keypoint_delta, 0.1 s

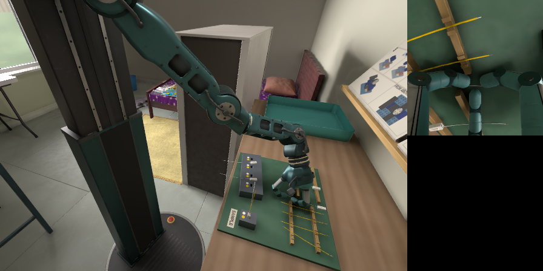R 319 565 446, 0 100 0, -41 0 91, 18, tips 0 -17 136, 15 9 136, -15 9 136. Base. Camera 572, 1 55 83, 100 -2 0

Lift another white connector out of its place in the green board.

R500503502495499507503499489t500505500i496498500m504498500 B500500500
